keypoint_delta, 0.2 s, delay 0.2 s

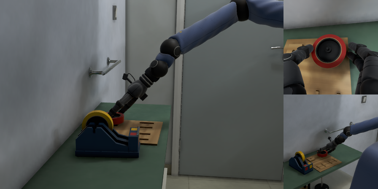R -112 403 1434, -70 71 -5, 13 19 97, 99, tips 0 -61 177, 15 59 178, -15 61 178. Base. Camera 1236, 0 22 98, 100 -1 0

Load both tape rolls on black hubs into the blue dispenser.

R500500507502500508500500488t500503500i500494500m500494500 B500500500
